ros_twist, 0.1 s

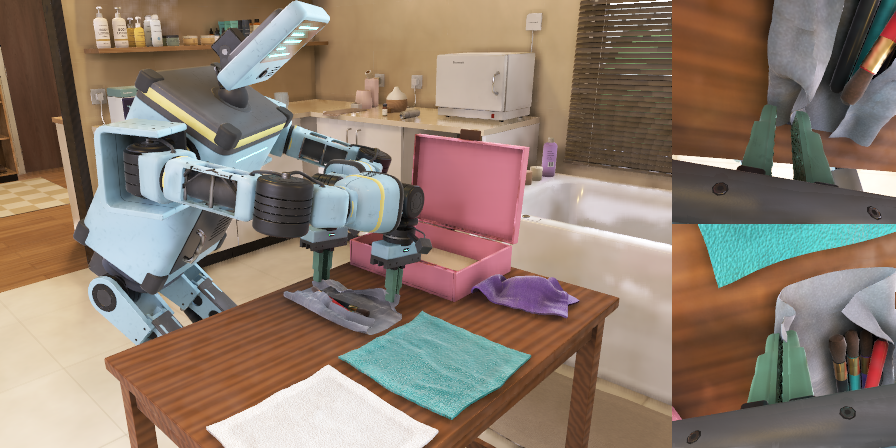R 537 -112 763, -7 -12 -99, -49 -86 14, 2. L 347 -20 750, -7 -12 -99, -48 -86 14, 15. Base. Camera 754 -1196 1287, -28 91 -31, 96 29 -3

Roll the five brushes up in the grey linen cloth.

right_twist: {linear: {x: 0.027, y: 0.041, z: -0.048}, angular: {x: 0.06, y: -0.04, z: 0.00}}
right_gripper: {position: 0.001}
left_twist: {linear: {x: 0.023, y: 0.041, z: -0.021}, angular: {x: 0.04, y: -0.03, z: 0.00}}
left_gripper: {position: 0.018}
cmd_vel: {linear: {x: 0.000, y: 0.000}, angular: {z: 0.00}}
